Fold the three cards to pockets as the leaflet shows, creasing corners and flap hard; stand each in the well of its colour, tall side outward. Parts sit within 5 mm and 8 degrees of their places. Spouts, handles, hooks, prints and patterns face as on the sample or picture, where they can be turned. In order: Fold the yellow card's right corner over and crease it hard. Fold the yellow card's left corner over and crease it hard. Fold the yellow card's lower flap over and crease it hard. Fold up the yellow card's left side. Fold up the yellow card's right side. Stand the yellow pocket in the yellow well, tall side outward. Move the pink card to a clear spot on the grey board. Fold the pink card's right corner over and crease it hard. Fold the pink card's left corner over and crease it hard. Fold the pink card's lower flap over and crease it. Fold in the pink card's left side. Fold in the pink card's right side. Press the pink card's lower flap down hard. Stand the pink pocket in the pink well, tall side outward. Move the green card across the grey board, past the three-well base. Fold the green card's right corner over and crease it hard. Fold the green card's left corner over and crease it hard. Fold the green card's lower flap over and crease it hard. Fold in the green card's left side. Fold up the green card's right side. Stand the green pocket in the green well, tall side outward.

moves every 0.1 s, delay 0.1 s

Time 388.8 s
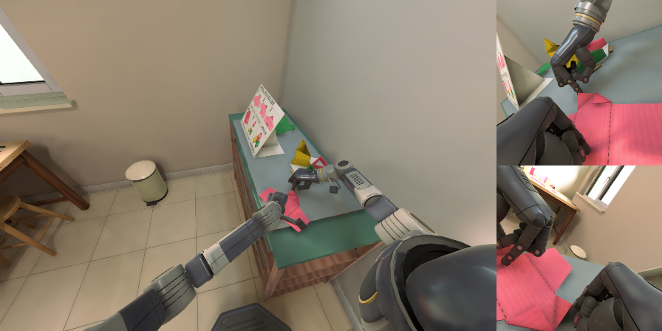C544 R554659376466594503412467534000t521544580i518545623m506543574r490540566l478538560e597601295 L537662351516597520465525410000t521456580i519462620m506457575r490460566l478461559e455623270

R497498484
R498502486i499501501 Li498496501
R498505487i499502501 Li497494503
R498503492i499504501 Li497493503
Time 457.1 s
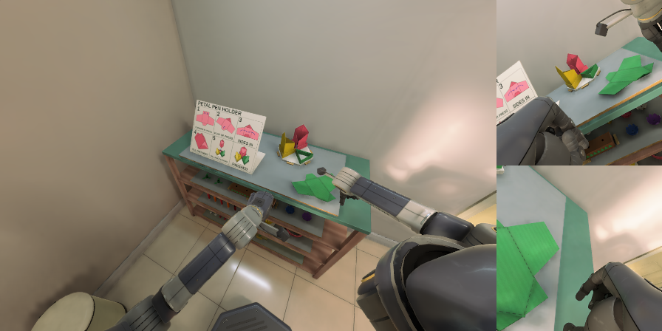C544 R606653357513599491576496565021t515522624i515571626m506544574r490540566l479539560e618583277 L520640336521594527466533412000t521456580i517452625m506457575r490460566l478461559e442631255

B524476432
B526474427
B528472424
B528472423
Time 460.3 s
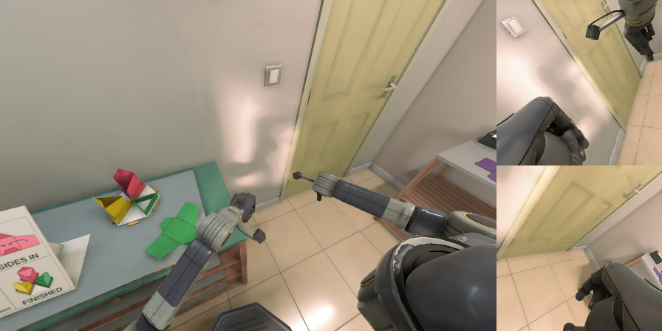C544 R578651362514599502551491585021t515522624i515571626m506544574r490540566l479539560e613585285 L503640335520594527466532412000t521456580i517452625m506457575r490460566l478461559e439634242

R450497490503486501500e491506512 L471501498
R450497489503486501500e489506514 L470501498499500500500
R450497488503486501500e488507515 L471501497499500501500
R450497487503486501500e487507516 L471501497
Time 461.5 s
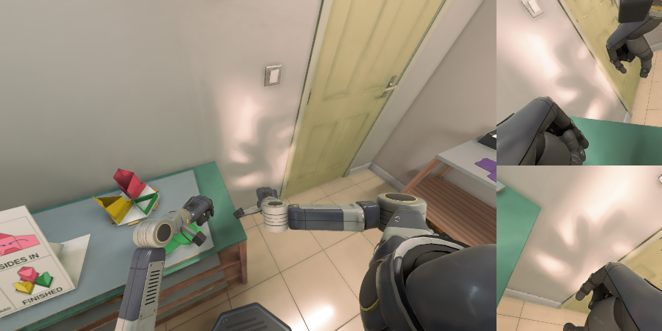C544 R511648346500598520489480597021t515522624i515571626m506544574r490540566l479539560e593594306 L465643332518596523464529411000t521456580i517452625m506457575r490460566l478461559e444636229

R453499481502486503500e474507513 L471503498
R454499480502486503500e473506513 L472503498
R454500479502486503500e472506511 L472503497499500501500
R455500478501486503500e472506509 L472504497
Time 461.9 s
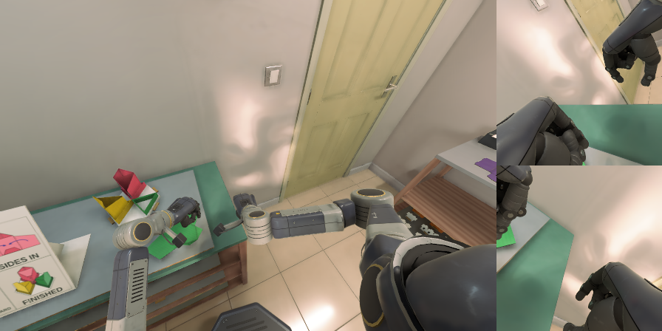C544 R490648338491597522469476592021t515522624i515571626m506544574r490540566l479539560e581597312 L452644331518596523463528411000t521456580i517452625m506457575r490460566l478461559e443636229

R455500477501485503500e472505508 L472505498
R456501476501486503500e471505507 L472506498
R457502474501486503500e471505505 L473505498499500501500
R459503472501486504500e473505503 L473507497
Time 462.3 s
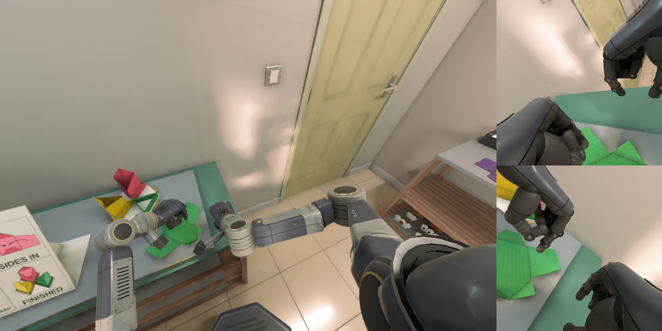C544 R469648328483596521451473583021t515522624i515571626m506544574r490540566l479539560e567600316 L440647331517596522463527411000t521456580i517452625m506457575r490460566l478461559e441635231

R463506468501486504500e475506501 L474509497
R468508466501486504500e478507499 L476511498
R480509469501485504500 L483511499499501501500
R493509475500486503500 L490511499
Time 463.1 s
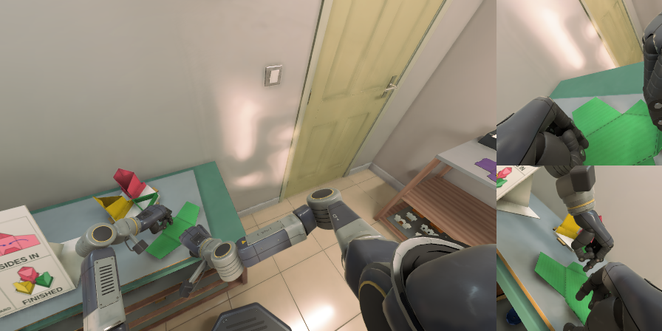C544 R450654307469594514428467561021t515522624i515571626m506544574r490540566l479539560e557604315 L425654330516597520462524411000t521456580i517452625m506457575r490460566l478461559e438635233

hold
hold
R502500500
R503500500 L502499499
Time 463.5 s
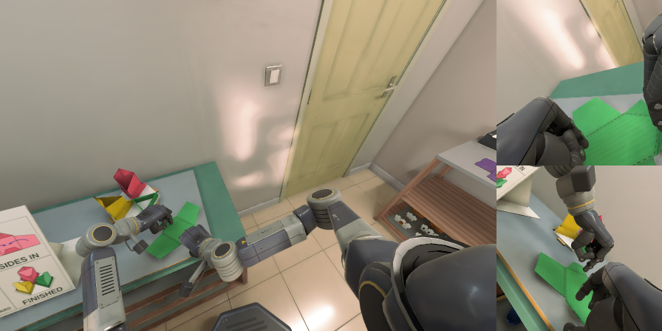C544 R450654307469594514428467561021t515522624i515571626m506544574r490540566l479539560e557604315 L425654330516597520462524411000t521456580i517452625m506457575r490460566l478461559e438635233

hold
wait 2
Rt504502500i500503500m500500501
Rt528516497i500524499m499502517r500499505l500500501
Rt548536485i503548490m497527545r498509534l499500513
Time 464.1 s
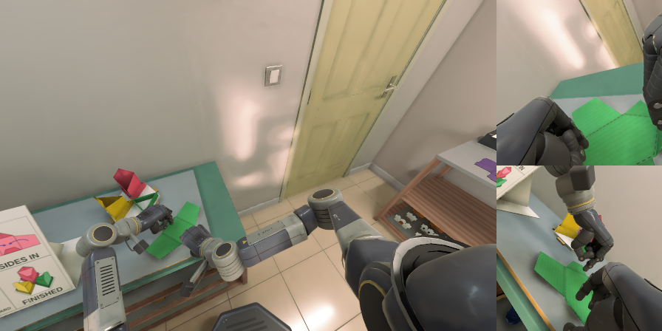C544 R450654307469594514428467561021t516522624i515572626m507544574r490540566l479539560e557604315 L425654330516597520462524411000t521456580i517452625m506457575r490460566l478461559e438635233

Rt547554469i506562475m496578545r493551554l492522540
Rt521562457i510547474m499599516r493595532l483564537
Rt494552460i509525482m501584483r494595498l480578514
Rt485531477i506510491r498559477l484561488
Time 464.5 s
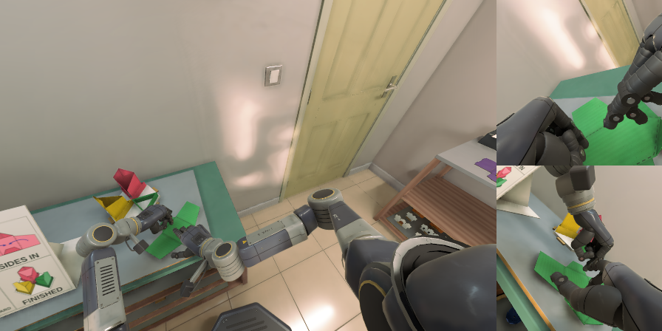C544 R450654307469594514428467561035t571573597i521634606m503612626r484586621l473559600e557604315 L425654330516597520462524411000t521456580i517452625m506457575r490460566l478461559e438635233

Rt492510492i501500500m501512490
Rt497494506i494478518m499480513r500496503l498506495
Rt495479513i491445530m499431520r503450522l503480512
Rt484465513i492420521m501400489r506408502l512442512
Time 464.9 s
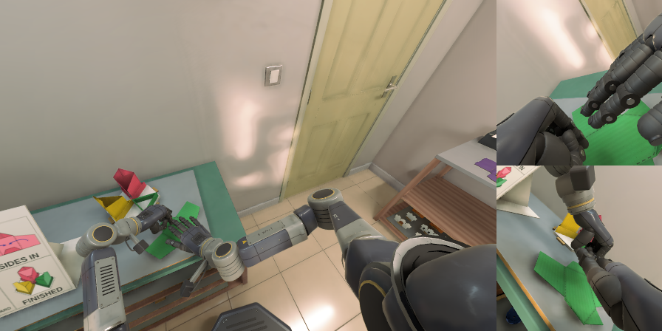C544 R450654307469594514428467561025t558602576i524636606m504648608r482643600l457619588e557604315 L425654330516597520462524411000t521456580i517452625m506457575r490460566l478461559e438635233

Rt472456503i496435508m502419459r507409463l519424481
Rt472461496m503459452r505446450l515442460
Rt479474493i501487498l511476464
Rt490489496
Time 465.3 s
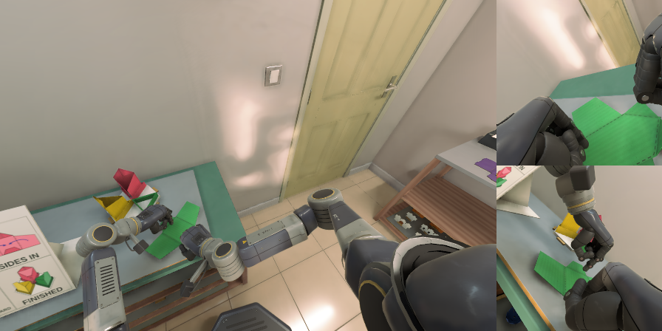C544 R450654307469594514428467561000t533558586i516556627m506546584r490541581l474541579e557604315 L425654330516597520462524411000t521456580i517452625m506457575r490460566l478461559e438635233

Rt495497497r500500494l501500494
R500502499t498498499i500496499m500500499 L501506499
R500507499i500496499 L501517499
R500511499 L501521499
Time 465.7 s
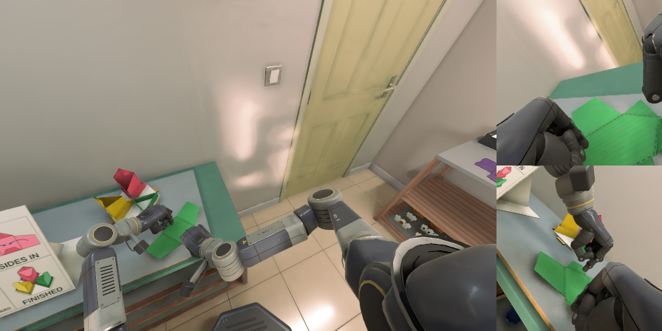C544 R450654307469594514428467561000t522546581i517551626m506544575r490540568l478538561e557604315 L425655330516597520462524411000t521456580i517452625m506457575r490460566l478461559e439635233

R501512499r500500499l500501499 L500518500
R501512499e500502498 L500511500
R500512500e499502498 Li500501500
R499511502
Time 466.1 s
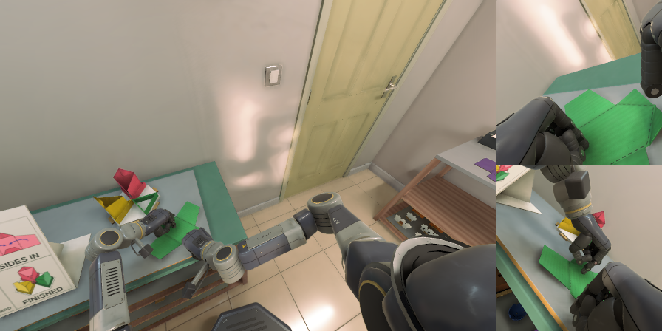C544 R450660307469594514428467561000t522545581i517548625m506544574r490540566l478539560e557606314 L425662330516597520462525411000t521456580i518453624m506457575r490460566l478461559e440635232

R498505504 Li500499500
R498499505 L500505499
R499497505 Li499498501
R499495503 Li499499500
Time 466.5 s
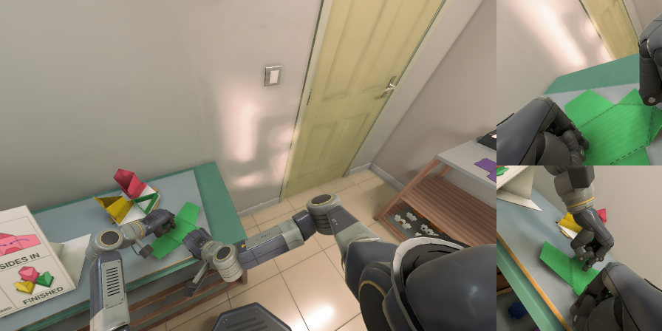C544 R450662309469594514428467561000t522544581i517548625m506544574r490540566l478539559e557607314 L425662330516597520462525411000t521456580i518454624m506457575r490460566l478461559e440635232

R498494504 Li499498501
R497493506
R496493509 Li499498501
R496495511
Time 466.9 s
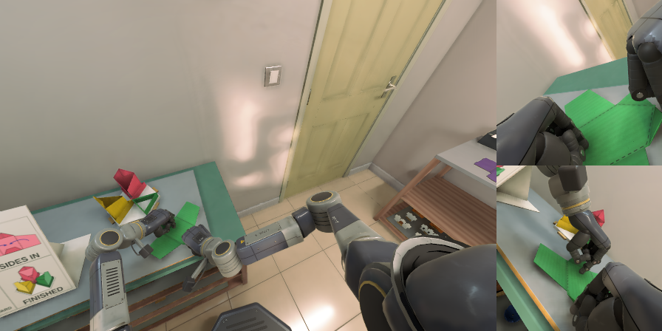C544 R449660311469594514428467561000t522544581i517548625m506544574r490540566l478539559e556605315 L425662330516597520462525411000t521456580i517453624m506457575r490460566l478461559e440635232

R495496513
R495499513e497493506
R497504510
R498505506
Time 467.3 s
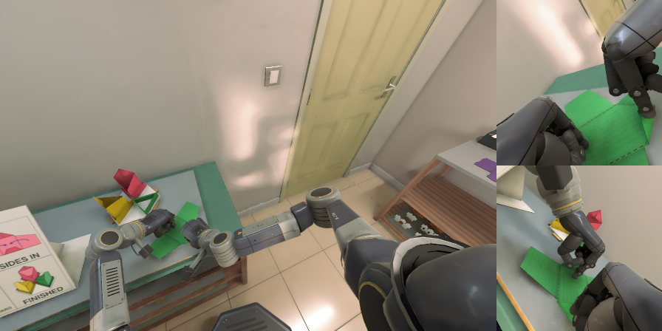C544 R447658317469594514428467561000t522544581i517547624m506544574r490540566l478539559e555602317 L425662330516597520462525411000t521456580i517453624m506457575r490460566l478461559e440635232

hold
Li499497501
hold
hold
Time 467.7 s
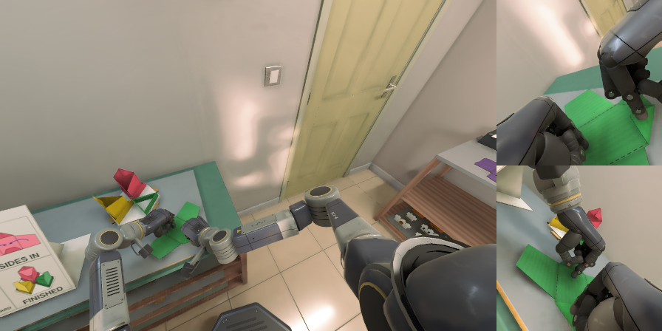C544 R446659318469594514428467561000t522544581i517547624m506544574r490540566l478539559e555602317 L425662330516597520462525411000t521456580i517453624m506457575r490460566l478461559e440635232

hold
Ri500501500 Li499497501
R499501499
hold
Ri499503501
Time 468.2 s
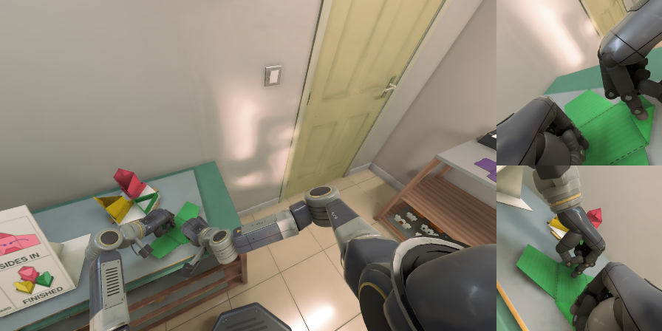C544 R446660318469594514428467561000t522544581i517548624m506544574r490540566l478539559e555602317 L425662330516597520462525411000t521456580i517453624m506457575r490460566l478461559e440635232

Ri499504501 Li499496501
hold
hold
Ri500498500
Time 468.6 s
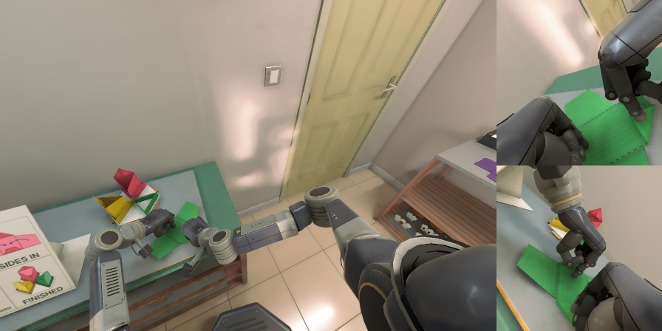C544 R446660318469594514428467561000t522544581i517550625m506544574r490540566l478539559e554603317 L425662330516597520462525411000t521456580i517453624m506457575r490460566l478461559e440635232

Li499495502
Ri501497499
R500501499
R500502497i500498499 Li499496501
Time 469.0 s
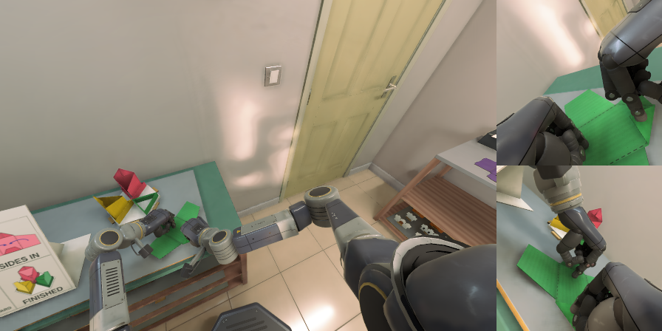C544 R446660318469594514428467561000t522544581i517548625m506544574r490540566l478539559e554603317 L425662330516597520462525411000t521456580i517452624m506457575r490460566l478461559e440635232

R501503496i499501500 Li499495501
R501502496i499502501 Li499495502
R501501497 Li498493502
Ri500501500 Li499497501
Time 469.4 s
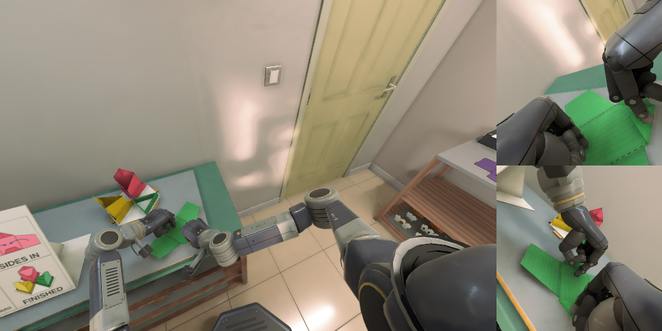C544 R446661317469594514428467561000t522544581i517548624m506544574r490540566l478539559e555604316 L425662330516597520462525411000t521456580i517452624m506457575r490460566l478461559e440635232

R500502499i501497498 Li498494502
R500506499i501496498
R500509499i500496499
R500512499 Li499497501
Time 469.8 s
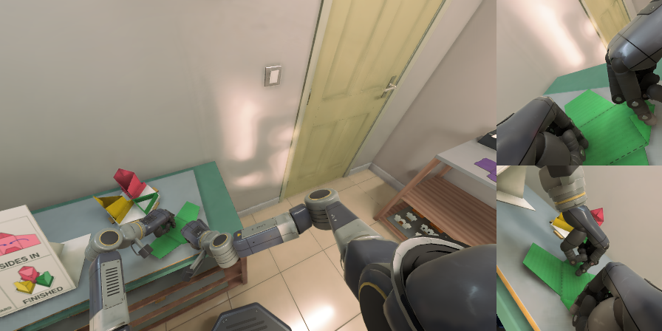C544 R446661316469594515428466561000t522544581i518547623m506544574r490540566l478539559e555604316 L425662330516597520462525411000t521456580i517452625m506457575r490460566l478461559e440635232

R501515499i501495498 Li499498501
R501515499i501497498
hold
Li500499500
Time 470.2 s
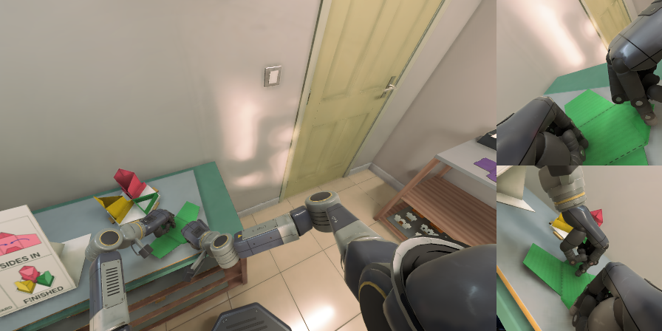C544 R446662317467593515429465561000t522544581i518546624m506544574r490540566l478539559e555606315 L425662331516597520462525411000t521456580i517451625m506457575r490460566l478461559e439635233

Ri500499499 Li499498501
Ri500495498 Li499497501
Ri500499500 Li499496501
Ri501493497 Li499498500
Ri501495498 Li499500500
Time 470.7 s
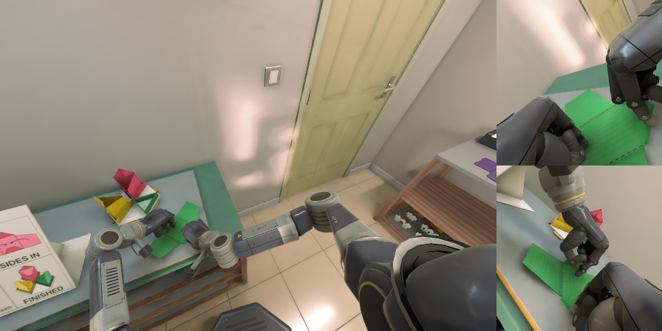C544 R446661317467593515429465561000t522544581i518546623m506544574r490540566l478539559e555606315 L425662331516597521462525411000t521456580i517452625m506457575r490460566l478461559e439635233

Ri501494497
Ri501493497
Ri501493497 Li500499500
Ri501492497
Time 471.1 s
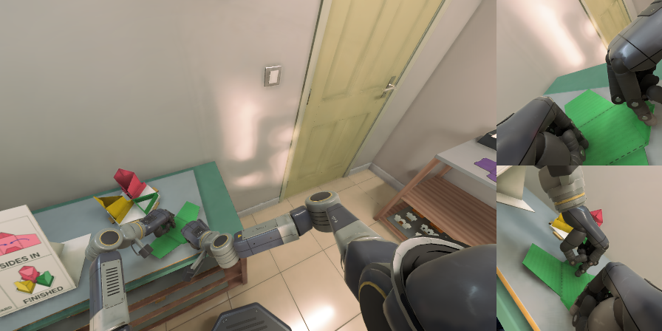C544 R446661317467593515429465561000t522544581i518546623m506544574r490540566l478539559e555605315 L425662331516597520462525411000t521456580i517452625m506457575r490460566l478461559e439635233

Ri502491496
Ri502491496
Ri502490495 Li500501500
R500516496498499498500i500489495 Li500502499
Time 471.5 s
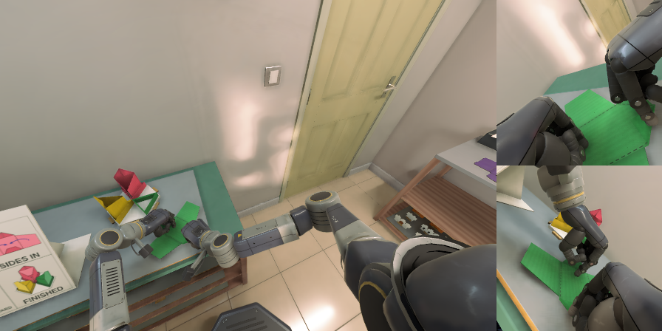C544 R446661318467593516429465561000t522544581i521542622m506544574r490540566l478539559e555605315 L425662331516597521462525411000t521456580i517452624m506457575r490460566l478461559e439635233

Ri499498499 Li500503499
Li500504498
Rt500501500
Ri500499499
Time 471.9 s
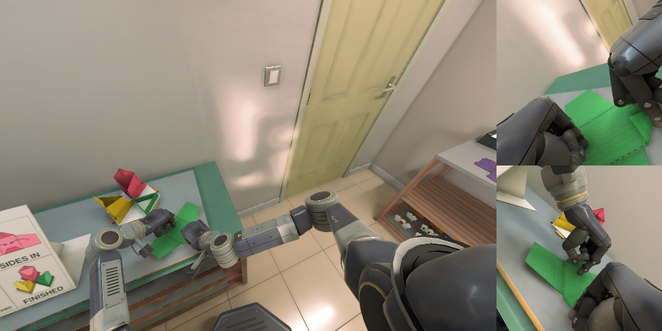C544 R446662316468594514428466561000t521542581i519540622m506544574r490540566l478539559e555605316 L425662331516597521462525411000t521456580i517452624m506457575r490460566l478461559e439635233

Li501505498
Ri499502500 Li501505498
Ri498505502 Li501506498
Li501507497
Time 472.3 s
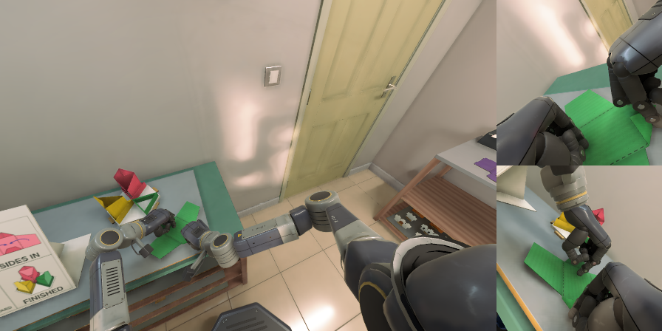C544 R446662316467593514428466561000t521544581i519540621m506544574r490540566l478539559e555605315 L425662331516597521462525411000t521456580i517453624m506457575r490460566l478461559e439635233

R502507500i498504502 Li501508497
R501496500e498493505 Li502509496
R506487507
R517483517 Li502509496
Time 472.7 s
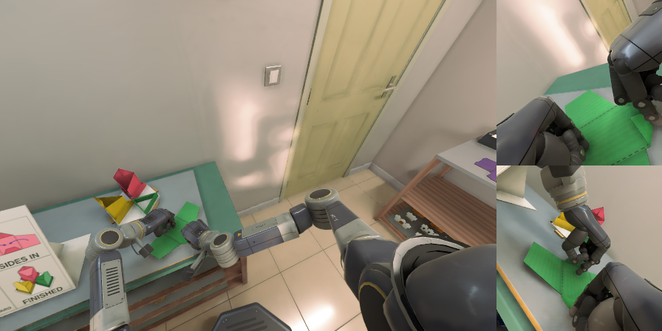C544 R447661316469594513428467561000t521544581i518544623m506544574r490540566l478539559e555604316 L425662330516597521462525411000t521456580i518455624m506457575r490460566l478461559e440635232

R527490524i499503501 Li501508496
R531500527e531485502 Li500505497
R525508522i499503501 Li500506497
R512513511 Li499502499
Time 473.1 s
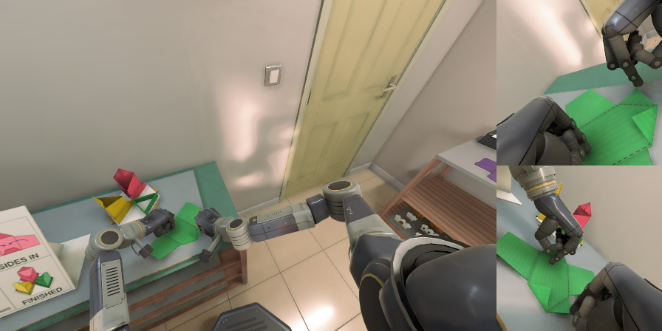C544 R458658327469594514428467561000t521544581i517547624m506544574r490540566l478539559e566597318 L425662330516597520462525411000t521456580i519461620m506457575r490460566l478461559e440635232

R501513502 Li500503499
R495507497
R493501497
R495498498i499503501 L501504498499500500500i499500500
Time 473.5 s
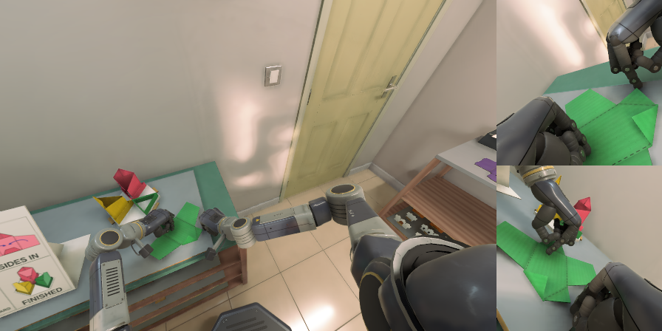C544 R459662328469594514428467561000t521544581i517548624m506544574r490540566l478539559e569599316 L425662330516597520462525411000t521456580i520463620m506457575r490460566l478461559e440635232

R496496498
R495494497 Li499498501
R493494497 Li499498501
R491494496 Li499499501
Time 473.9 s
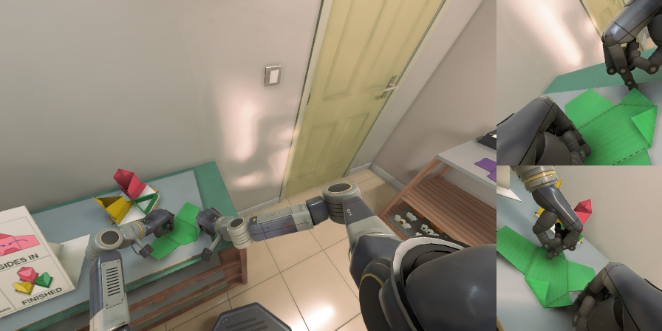C544 R456660327469594514428467561000t521544581i517550625m506544574r490540566l478539559e566599317 L425662330516597520462524411000t521457580i519463620m506457575r490460566l478461559e440635232

R489495495e488497505 Li499498501
R487496494 Li498496501
R487499495 Li497494502
R489504496i500499500 Li497496502
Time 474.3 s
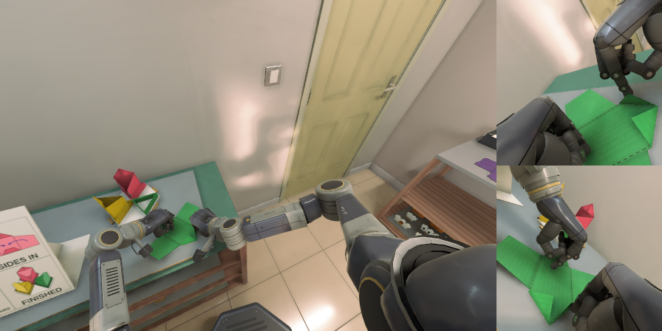C544 R451658326469594514428467561000t521544581i517550625m506544574r490540566l478539559e562598319 L425662330516597520462524411000t521456580i519462620m506457575r490460566l478461559e440635232

R492505497 Li497494503
Ri500498499
R500501499i501495498 Li496493502
Ri501495498 Li495493502
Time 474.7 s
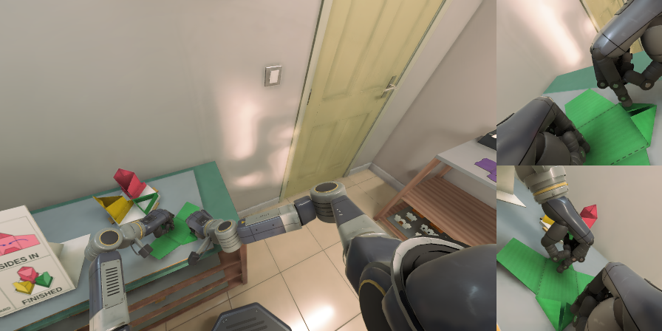C544 R449659325469594514428467561000t521544581i517548625m506544574r490540566l478539559e558600319 L425662330516597520462524411000t521457581i518458622m506457575r490460566l478461559e440635232

Ri500499499 Li495493501
Ri500499500 Li495493501
Li495493501
Li496495501
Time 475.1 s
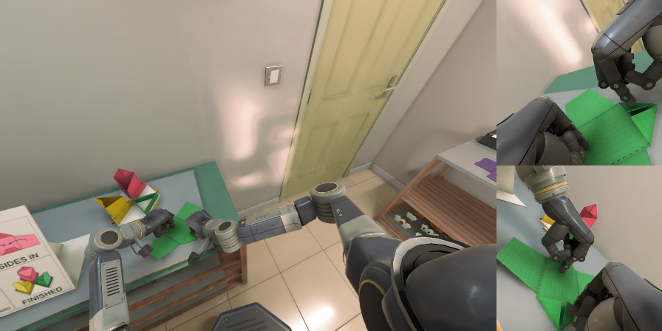C544 R449660325469594514428467561000t521544581i518546624m506544574r490540566l478539559e558600318 L425662330516597520462524411000t521457580i518455624m506457575r490460566l478461559e440635232

Ri500498499
R502502499i500499499
R503503499 Li495495501
R504502500i500501500 Li495494501
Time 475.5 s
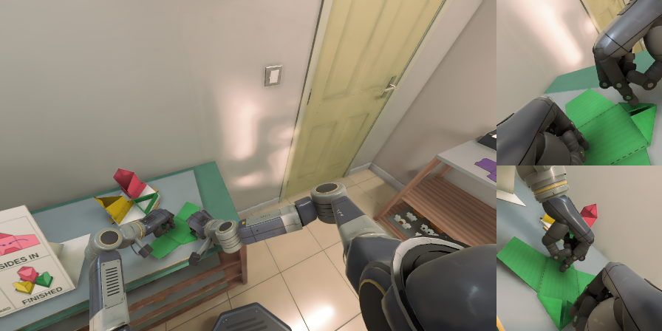C544 R449660324469594514428467561000t521544581i518544623m506544574r490540566l478539559e559600318 L425662330516597520462525411000t521456580i518454624m506457575r490460566l478461559e440635232

R503501501
R502501500 Li495494501
R501502500 Li495493501
R501505500
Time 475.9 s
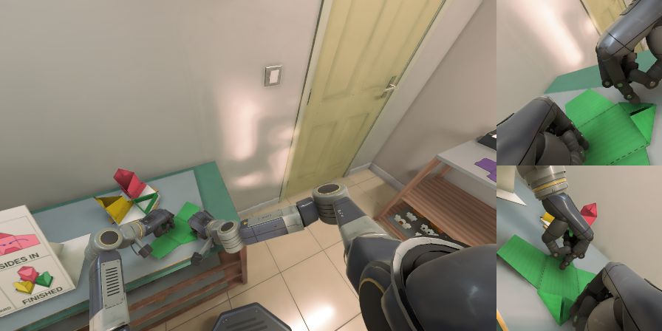C544 R450661325469594514428467561000t521544581i518545623m506544574r490540566l478539559e560600318 L425662330516597520462525411000t521456580i517454624m506457575r490460566l478461559e440635232

R501508500i500499500
R501511500i500498499 Li494493501
R501515500i500497499 Li494492501
Ri501496498e497504498
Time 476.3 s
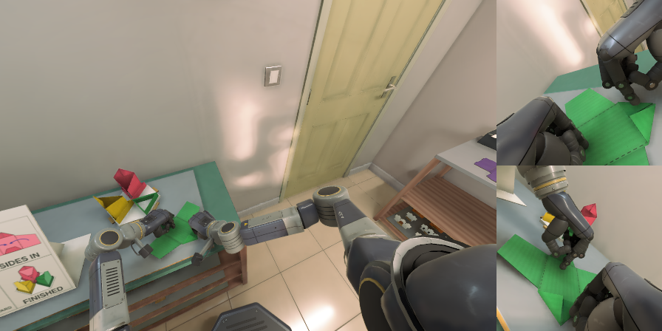C544 R450661325467593514428466561000t521544581i518544623m506544574r490540566l478539559e560602317 L425662330515597520462525411000t521456580i517452624m506457575r490460566l478461559e440635233

Li494492501
Ri501495498
hold
Ri501495498
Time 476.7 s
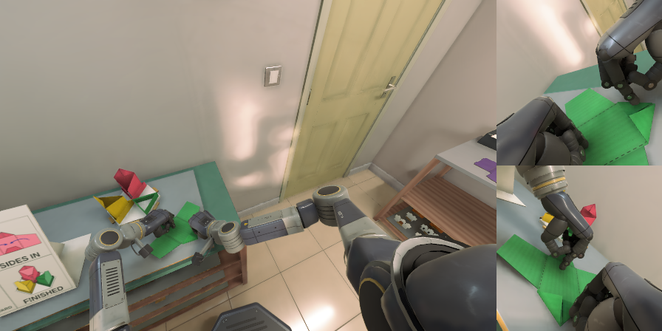C544 R450661326467593515428465560000t521544581i518543622m506544574r490540566l478539559e560602318 L425662330516597520462525411000t521456580i517452625m506457575r490460566l478461559e439635233

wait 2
R501515498 Li494492502
R501513498i500494497
R499504498 Li495493501
R499498499i501493497
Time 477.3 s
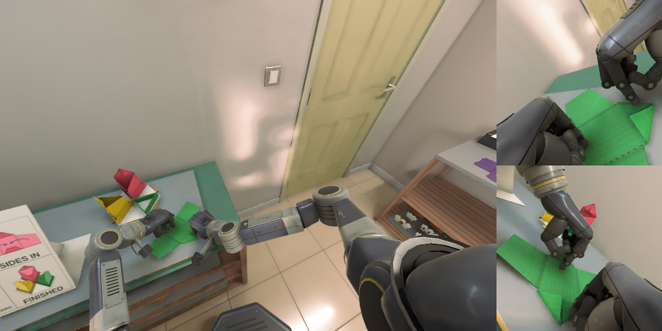C544 R450661326467593515428466561000t521544581i518543623m506544574r490540566l478539559e560601318 L425662330516597520462525411000t521456580i517451625m506457575r490460566l478461559e439635233

R501497500 Li494491502
R502498501i500499500 Li493489502
Ri499505502 Li495495501
R501501500i499507503
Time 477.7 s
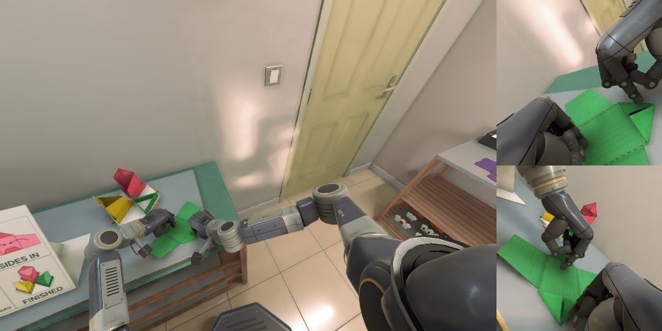C544 R450661325469594514428467561000t521543581i519540622m506544574r490540566l478539559e560600318 L425661330516597520462525411000t521456580i517450625m506457575r490460566l478461559e440635232

R501504500i499506502
R501508500 Li496497500
R501511500i499502501 Li496498500
R501514500
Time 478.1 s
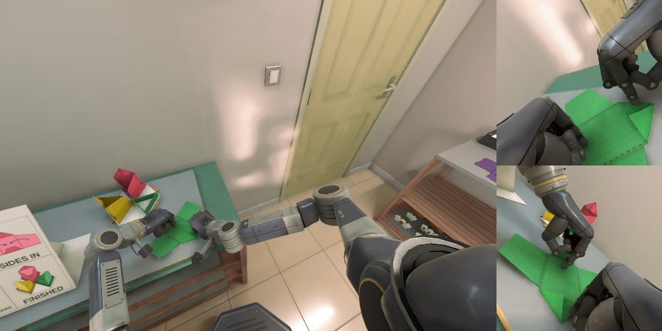C544 R450661325468594514428466561000t521543581i518545624m506544574r490540566l478539559e560601317 L425662330516597520462525411000t521456580i517449625m506457575r490460566l478461559e440635232

Ri499503501e496504498 Li497500500
R500515500i499504501 Li497501499
Li498503499
Li498504498
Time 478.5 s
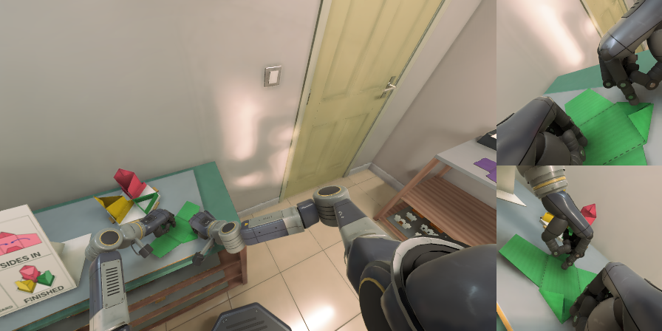C544 R450662326467593515428465560000t521544581i518546624m506544574r490540566l478539559e560602318 L425662331515597520462525411000t521456580i517448625m506457575r490460566l478461559e439635233

Ri500502501 Li499505498
Ri499503501 Li499506498
Li500507498
Ri499505502 Li500508497
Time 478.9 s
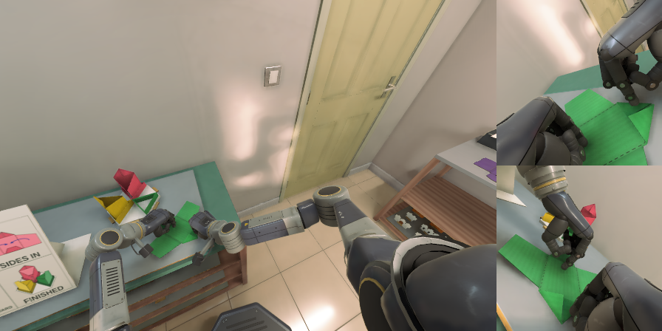C544 R450662326467593515428465560000t521544581i518546624m506544574r490540566l478539559e560602317 L425662331515597520463525411000t521456580i517449625m506457575r490460566l478461559e439635233

R500512501 Li500509496
R499503502 Li501509496
R498498502i499506502 Li500506498
R499497503 Li500505498
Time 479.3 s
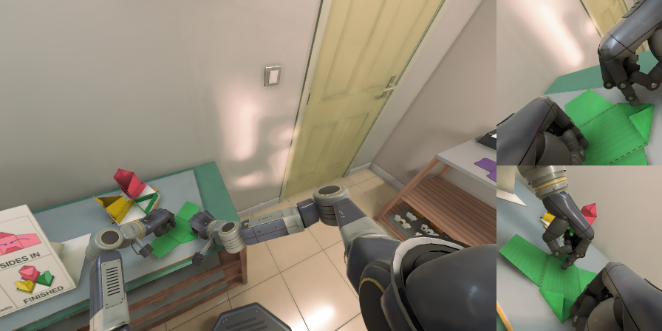C544 R450661325468594514428466561000t521544581i517547624m506544574r490540566l478539559e560601318 L425662331516597520462525411000t521456580i517452624m506457575r490460566l478461559e439635233

R501498501 Li500507497
R502499499i500497499 Li501509496
R501501499i501496499 Li501508496
R500504499 Li501509496
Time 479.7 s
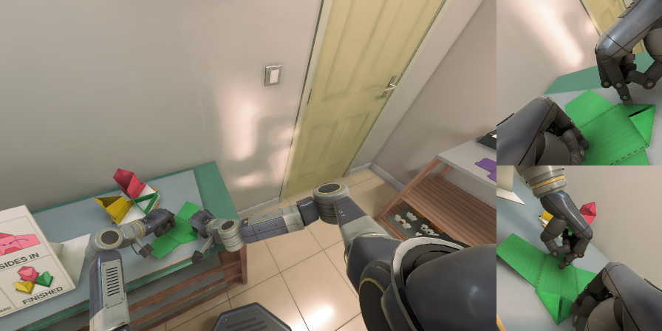C544 R451661326469594514428467561000t521544581i517551626m506544574r490540566l478539559e560600317 L425662330516597520462525411000t521456580i517454624m506457575r490460566l478461559e440635232

R500507499 Li502508496
R501511499 Li501507497
R501514499i500499500e497505497
R501515499 Li500504498
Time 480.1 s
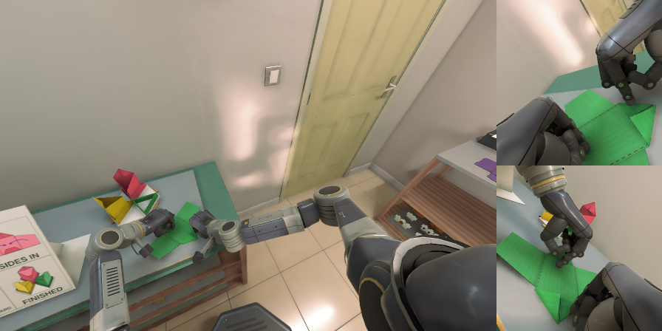C544 R450662326468594514428466561000t521544581i517549625m506544574r490540566l478539559e561602317 L425662330516597520462525411000t521456580i520461621m506457575r490460566l478461559e440635232

Ri500498499 Li501504498
Li502505497
Ri500497499 Li502504498
R500515500i501494498 Li501502499
